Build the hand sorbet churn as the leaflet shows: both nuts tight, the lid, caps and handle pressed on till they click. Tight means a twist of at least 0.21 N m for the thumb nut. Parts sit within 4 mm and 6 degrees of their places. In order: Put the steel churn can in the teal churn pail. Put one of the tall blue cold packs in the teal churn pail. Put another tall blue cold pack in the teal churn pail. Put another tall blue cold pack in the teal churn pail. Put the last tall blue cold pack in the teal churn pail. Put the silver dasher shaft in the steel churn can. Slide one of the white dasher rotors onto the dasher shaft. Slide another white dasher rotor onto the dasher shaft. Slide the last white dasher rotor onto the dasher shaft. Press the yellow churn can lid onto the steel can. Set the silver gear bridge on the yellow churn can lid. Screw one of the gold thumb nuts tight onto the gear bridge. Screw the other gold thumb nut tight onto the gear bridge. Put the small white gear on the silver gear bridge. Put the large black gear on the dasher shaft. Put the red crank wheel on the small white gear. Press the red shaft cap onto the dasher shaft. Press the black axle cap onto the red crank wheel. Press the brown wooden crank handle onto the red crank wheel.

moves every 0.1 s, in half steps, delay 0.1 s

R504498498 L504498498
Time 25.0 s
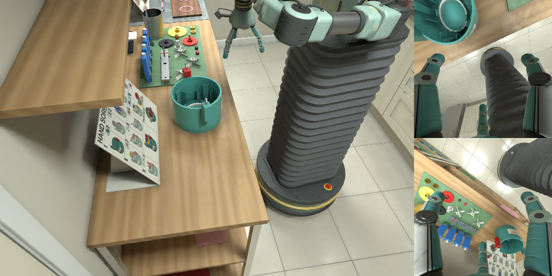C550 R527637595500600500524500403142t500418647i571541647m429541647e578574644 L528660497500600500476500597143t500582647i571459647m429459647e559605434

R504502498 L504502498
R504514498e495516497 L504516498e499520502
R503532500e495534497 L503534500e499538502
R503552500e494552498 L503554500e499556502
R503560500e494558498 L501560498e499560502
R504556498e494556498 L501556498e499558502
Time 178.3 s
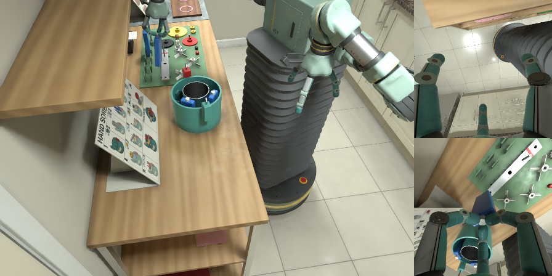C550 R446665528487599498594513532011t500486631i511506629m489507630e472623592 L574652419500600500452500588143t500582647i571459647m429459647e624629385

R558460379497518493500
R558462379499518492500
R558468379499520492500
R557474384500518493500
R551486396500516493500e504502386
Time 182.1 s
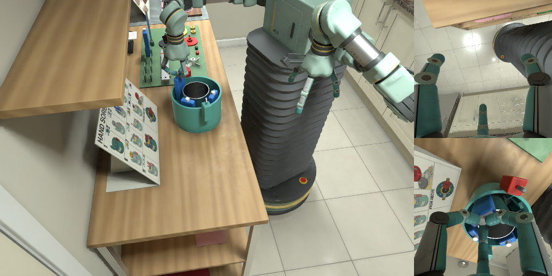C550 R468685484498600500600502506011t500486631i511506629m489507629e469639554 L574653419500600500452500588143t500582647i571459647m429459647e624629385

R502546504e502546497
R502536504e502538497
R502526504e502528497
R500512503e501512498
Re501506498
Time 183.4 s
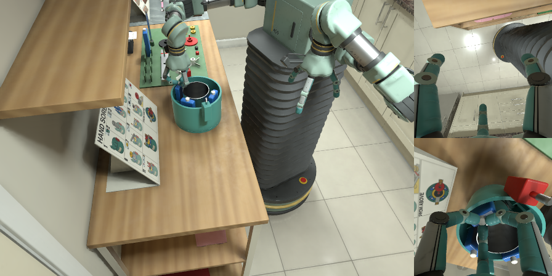C550 R468694484498600499600502506012t500485631i511506629m488507629e470646555 L574653419500600500452500588143t500582647i571459647m429459647e624629385

R500496503t500497500
R500484503500500497500
R500470507501500496500t500496501i505503502m496502502
R490454518501498496500t500496501m495502502
R476448534502494497500t500496501i505503502m495502502
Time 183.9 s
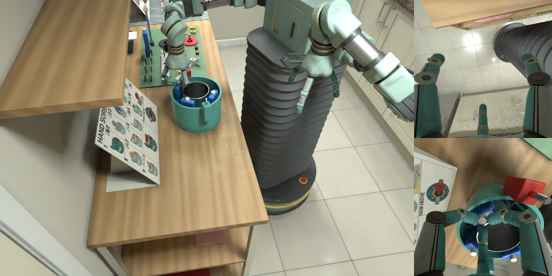C550 R468691485499600500600501506022t500480631i516509630m484509630e470643555 L574653419500600500452500588143t500582647i571459647m429459647e624629385

R463446557502490497500t500498501i503502502m497502502
R453448577504488498500
R447454597503486500500
R445460610501484498500
R445470617501484498500
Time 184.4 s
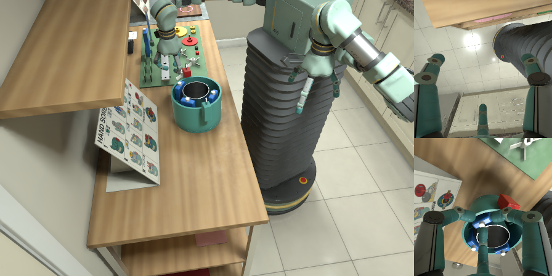C550 R458680499501600502599499514030t500477632i520512633m480511633e468634569 L574653419500600500452500588143t500582647i571459647m429459647e624629385

R448478620501484498500
R448482620500484500500
R449486621500484500500
R448488623499484502500
R450494624500484500500
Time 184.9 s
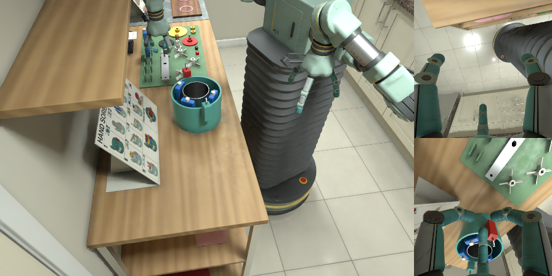C550 R446676524501600502597498526030t500477632i520512633m480512633e471629590 L574652419500600500452500588143t500582647i571459647m429459647e625629385

R450496624500484500500
R452498625500484500500
R451498622499484502500
R453500623499484502500
R453504623499484502500
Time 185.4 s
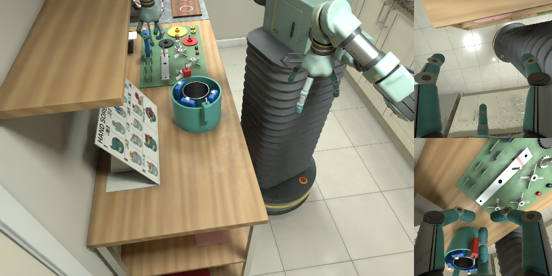C550 R434676551501600501593499538030t500477632i520512633m480512633e476628607 L574652419500600500452500588143t500582647i571459647m429459647e625629385

R453506623499484502500
R452510620499484502500
R452514620500486500500
R455518617500486500500
R458522612499486502500
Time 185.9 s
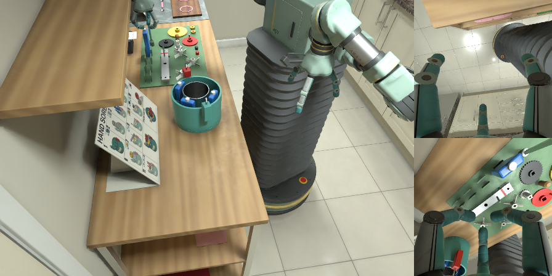C550 R423679577501600500588499548030t500477632i520512633m480512633e481628616 L574652419500600500452500588143t500582647i571459647m429459647e625629385

R466526598500488503500
R471530580500490503500
R479528558502492501500
R486522541500494500500
R494512523
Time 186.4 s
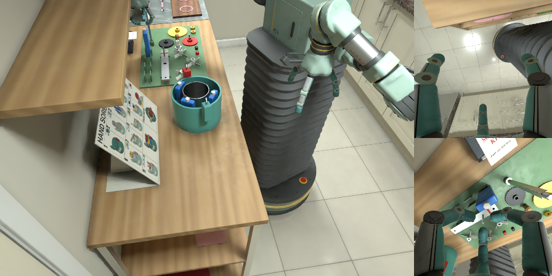C550 R415685595501600500583500555030t500477632i520512633m480512633e482631618 L574652419500600500452500588143t500582647i571459647m429459647e624629385

hold
hold
hold
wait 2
R504498498
R503496495
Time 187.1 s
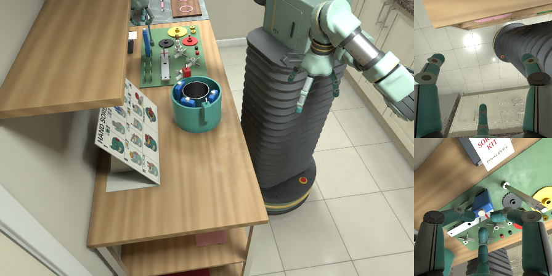C550 R414686597500600500583500556030t500477632i520512633m480512633e482631618 L574652419500600500452500588143t500582647i571459647m429459647e624629385

hold
R504496498
hold
hold
hold
R504510498
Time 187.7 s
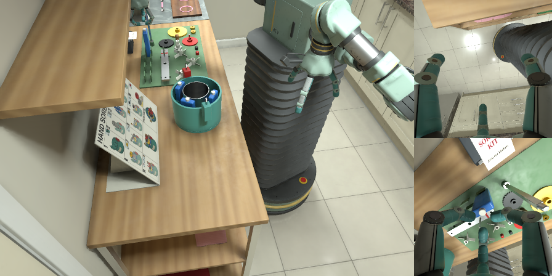C550 R414686597500600500583500556030t500477632i520512633m480512633e482631618 L574652419500600500452500588143t500582647i571459647m429459647e624629385

R504522498500500503500
R504534498
R504536498
R503532500500500500500
R503524500
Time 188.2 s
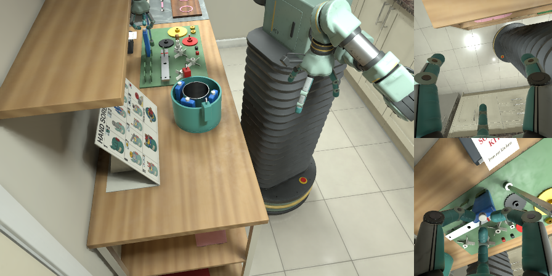C550 R414693596500600500583500556030t500477632i520512633m480512633e482635619 L574652419500600500452500588143t500582647i571459647m429459647e624629385

R503512500
hold
hold
Rt500505500i497498500m504498500
Rt500512500i490494500m510494500
Rt500506497i493496496m507496496
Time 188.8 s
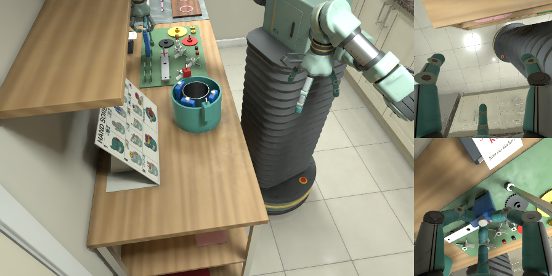C550 R415695596500600500583500556025t500480633i518511633m482511633e482636619 L574652419500600500452500588143t500582647i571459647m429459647e624629385

Rt500501500i498499500m502499500
Rt500499500i498499499m502499499
Rt500508496i488493493m512493493
Rt500516489i479488482m521487482
Rt500519485i476486476m524486476
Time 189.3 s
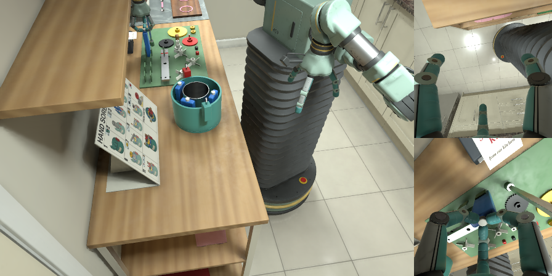C550 R414695596500600500583500556012t500485632i512507631m489507631e482636619 L574652419500600500452500588143t500582647i571459647m429459647e624629385

Rt500518486i477487477m523487477
R503496500
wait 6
R503480500
R503462500
R503440500
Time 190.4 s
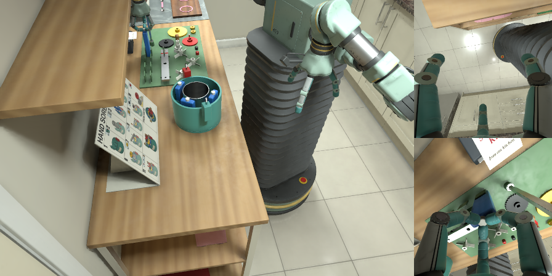C550 R414693596500600500583500556011t500486631i511507631m489507631e482635619 L574652419500600500452500588143t500582647i571459647m429459647e624629385

R506428499
R516428487500496503500
R530436472500492503500
R549448451502486504500
R563454434502482504500
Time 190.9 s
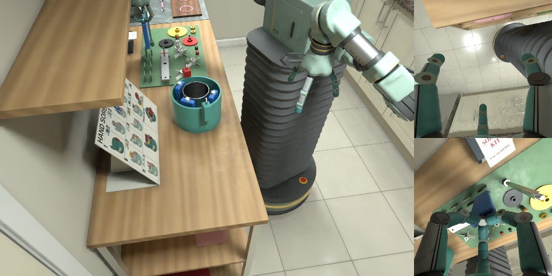C550 R418680592498600500580501559010t500486631i511507631m489507631e484629621 L574652419500600500452500588143t500582647i571459647m429459647e624629385

R576460419502478504500
R585462406502474504500
R589464401502472501500
R590464399503472500500
R590464399502472497500
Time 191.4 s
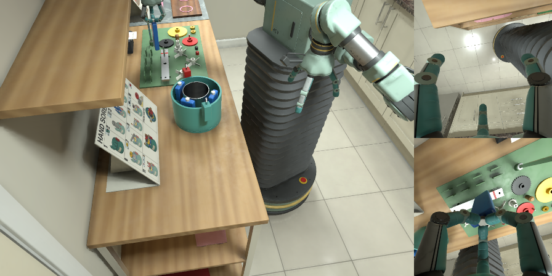C550 R436672573495600502568502574010t500486631i511507631m489507631e486626623 L574652419500600500452500588143t500582647i571459647m429459647e624629385

R588464398502472497500
R588464396502472494500
R588464396502472494500
R585466396501472491500
R585466396501472491500
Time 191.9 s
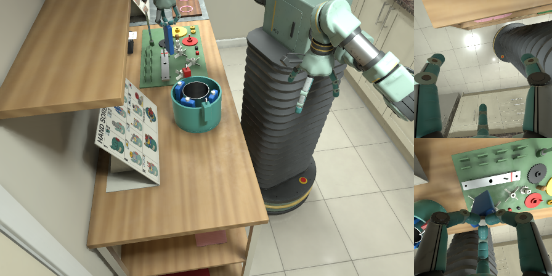C550 R455665551498600503551498586010t500486631i511507631m489507631e481621614 L574652419500600500452500588143t500582647i571459647m429459647e624629385

R582466397501472491500t500517487i477487478m523487478
R583466395500472493500e464486409
R582468394500472493500e467486401
R582472394499470492500
R579474391497470493500
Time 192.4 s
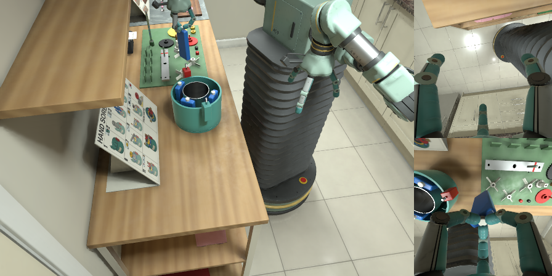C550 R471659530502600504533495594010t500486631i511507631m489507631e475618598 L574652419500600500452500588143t500582647i571459647m429459647e624629385

R577476390497470493500t500516488i478487479m522488479
R571482388497470498500
R564490391496470499500
R553498400495474504500
R540506415494478505500i479488479m521488480
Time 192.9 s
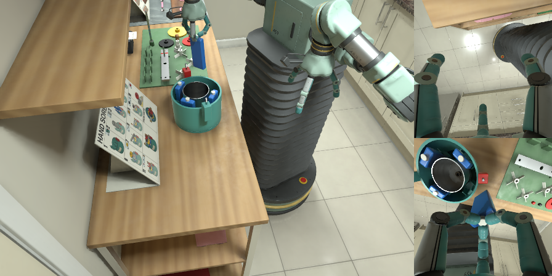C550 R487656506504600504510496599010t500486631i511507631m489507631e472614574 L574653419500600500452500588143t500582647i571459647m429459647e624629385

R528512436494482505500
R515516457495486504500
R508510479
R503504492
hold
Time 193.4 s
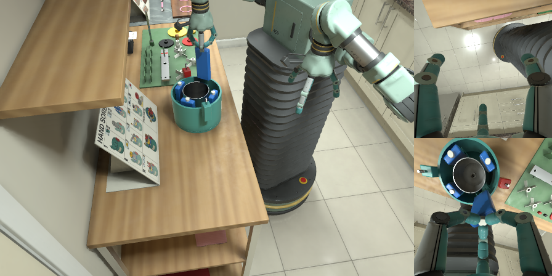C550 R492659494500600501500499600010t500486631i511507631m489507631e472614559 L574653419500600500452500588143t500582647i571459647m429459647e624629385

hold
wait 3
R500498507
hold
hold
hold
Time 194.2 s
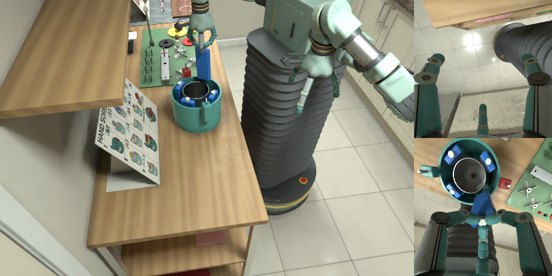C550 R492659494500600501500499600010t500486631i511507631m489507631e472615560 L574653419500600500452500588143t500582647i571459647m429459647e624629385

hold
R500506503499496502500
R502516501500492503500
R500530503502490501500
R502536501
R500542503
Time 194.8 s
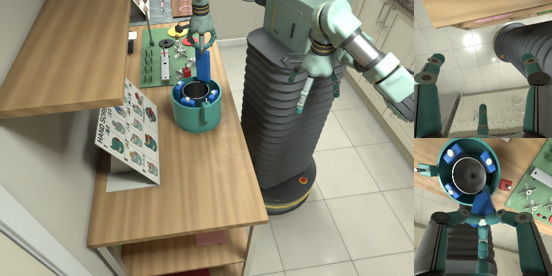C550 R492663494500600501495499600010t500486631i511507631m489507631e471617559 L574653419500600500452500588143t500582647i571459647m429459647e624629385

R502540504
R502536504e492536501
R502530504
R502528504
R500528503
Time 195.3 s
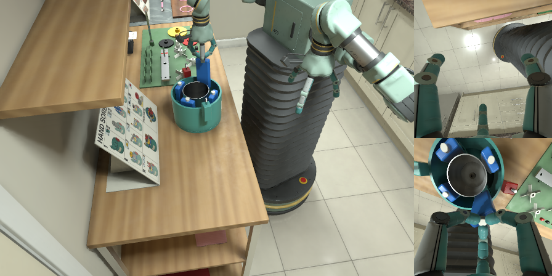C550 R492671494500600502495498600010t500486631i511507631m489507631e470624559 L574652419500600500452500588143t500582647i571459647m429459647e624629385

R500530503
R500532503
R502540504
R502550504
R502554504
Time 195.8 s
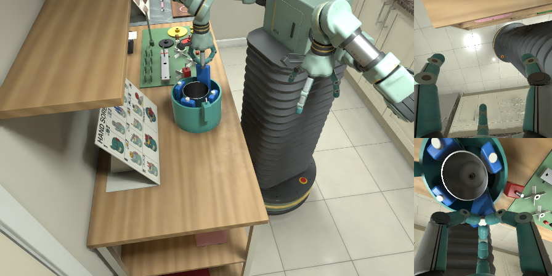C550 R492680494500600502495498600010t500486631i511507631m489507631e469630559 L574653419500600500452500588143t500582647i571459647m429459647e624629385

R500552503
R500550503
R502548504
R502540504
R502528504
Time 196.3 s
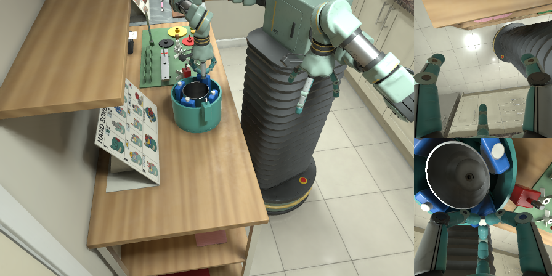C550 R492690494500600502495498600010t500486631i511507631m489507631e469636559 L574653419500600500452500588143t500582647i571459647m429459647e624629385

R500514503
hold
hold
Ri478488478m522488479
hold
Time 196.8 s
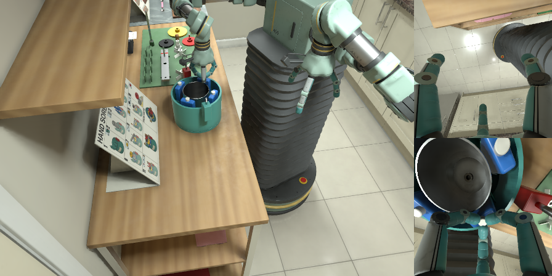C550 R492694494500600501495499600010t500486631i511507631m489507631e469639560 L574653419500600500452500588143t500582647i571459647m429459647e624629385

R500502503t500512492i482490485m518490485
R500500503t500504498i493496496m507496496
R500498503t500499500i501500500m499500500
Rt500498500i502501500m498501500
Rt500497500i503502500m497502500
Rt500496500i503502500m497502500
R502494504
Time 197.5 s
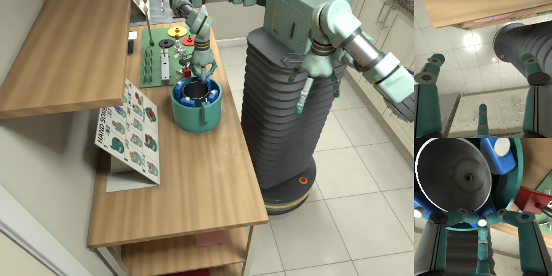C550 R491694494500600501495498600016t500483632i513508631m486508632e469638560 L574653419500600500452500588143t500582647i571459647m429459647e624629385

R502482504497500500500t500499500
R501466508t500497500i504502500m496502500
R497452525496500502500i504502501m496503501
R492444546t500497501i504502501m496502501
R479444571500500503500
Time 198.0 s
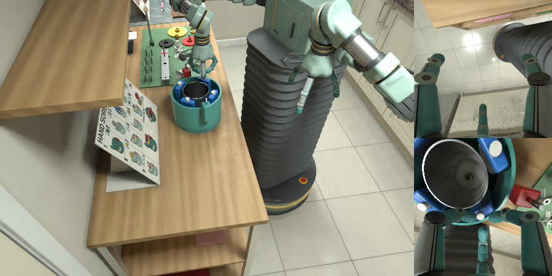C550 R491687497499600500495500600027t500478632i518511632m482511632e468634564 L574653418500600500452500588143t500582647i571459647m429459647e624629385

R467446592500500503500e503468590
R453454609e508474613
R445462617500500503500e516478624
R438472623e524482629
R435476623
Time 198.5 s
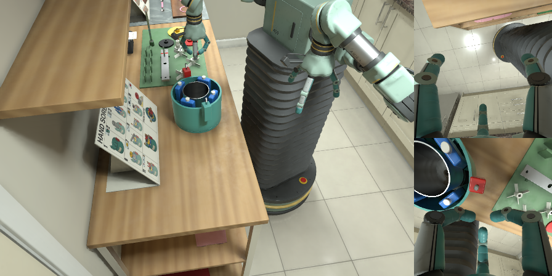C550 R480678519497600500495500600029t500477633i519511632m481511633e470628588 L574653419500600500452500588143t500582647i571459647m429459647e624629385

R431480623502498501500
R429484622
R429488622500498500500
R429490622500498500500
R428492620
